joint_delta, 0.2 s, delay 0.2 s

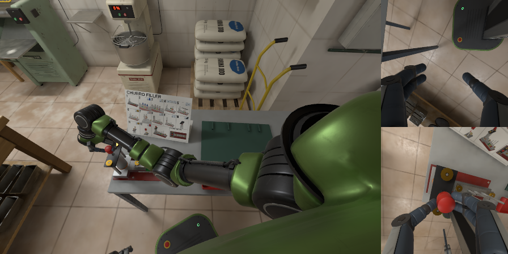R joints -34 39 71 21 -87 136, 589 149 1062, -1 -16 -99, -17 -97 16, 24, tips 0 -20 144, 12 21 146, -12 22 146. L joints -5 -51 133 0 -106 0, 138 217 892, 27 -2 -96, -96 7 -27, 70, tips 0 44 145, 12 -43 147, -12 -43 147. Torso joints 736. Base. Head -28 54. Camera 94 -33 1732, 51 -27 -81, -47 -88 0

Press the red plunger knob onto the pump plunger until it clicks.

R501489485501520491485t500536479i500470487m500469487 L502502501499497498501t500500500i500500500m500500500 T499 B500500500
